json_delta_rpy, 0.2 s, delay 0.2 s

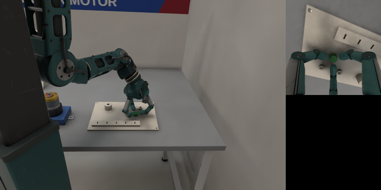R 315 -69 16, 0 0 -100, -39 92 0, 31, tips 0 -24 136, 21 12 136, -21 12 136. Base. Camera -259 -414 485, 76 42 -49, 50 -86 4

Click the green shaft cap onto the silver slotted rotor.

{"arm": {"position": {"x": 0.0, "y": 0.0, "z": -0.8}}}
